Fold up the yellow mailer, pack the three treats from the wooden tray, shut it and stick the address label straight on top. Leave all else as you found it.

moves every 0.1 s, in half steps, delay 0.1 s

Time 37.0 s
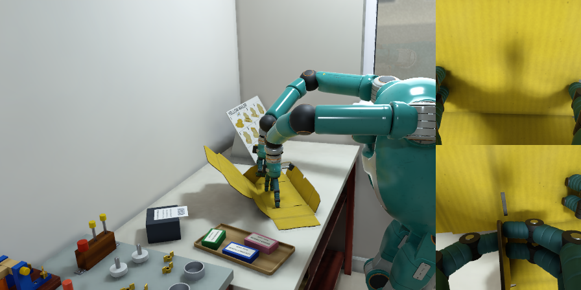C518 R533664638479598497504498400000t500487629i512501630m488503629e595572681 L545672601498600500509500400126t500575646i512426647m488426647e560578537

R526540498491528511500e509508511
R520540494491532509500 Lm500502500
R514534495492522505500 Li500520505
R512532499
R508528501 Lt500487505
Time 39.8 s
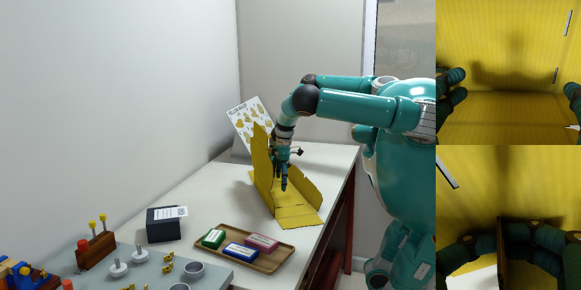C518 R538674636470595497485492401000t500486626i512502625m488502628e597577683 L551653601487599500510501401104t500570646i512448646m488449647e561563536

R496538504 L487406467497500512500i500512492m500512491e515428463
L475414466497500512500i500513485m500513485e515440461
R496540504 L449434468497500510500t500491501i500507495m500507495e511460463
L425454470497500508500t500477502i500507501m500506501e505480469
L422482476498500504500t500487500i500503496m500503496e496502478
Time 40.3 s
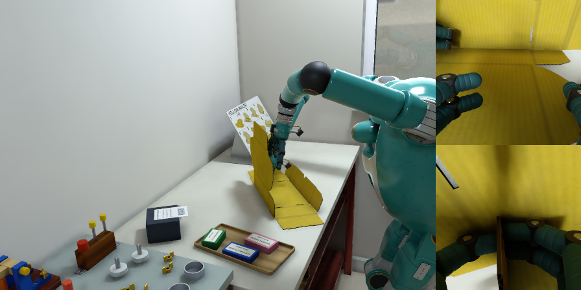C518 R538675636470595497485492401000t500486626i512502625m488502628e597577683 L544629593475597498511501401083t500566646i512466636m488466636e565546525

L428502482t500486499i500502494m500502494e491516487
L431512486t500487494e489522493
L431512488t500487493i500500498m500500498e492520499
L433518488t500490493
L445524487t500494494i500501499
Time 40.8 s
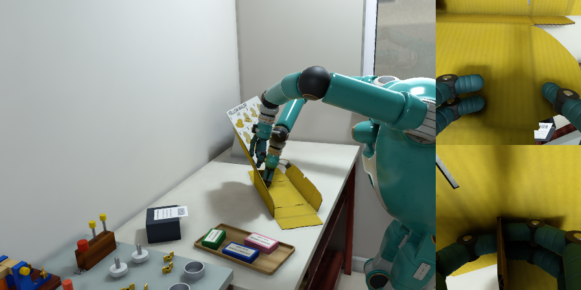C518 R538675636470595497485492401000t500486626i512502625m488502628e597577683 L526629588474597498511500401057t500543641i512469631m488469631e563549522

L493528485500500498500t500493491
L547528480500500496500t500494492
L581526479500500496500t500495494
L590526476501500494500t500496498i500501500m500502499e507480469
L583536463501500490500t500494500i500506498m500506498e505488461
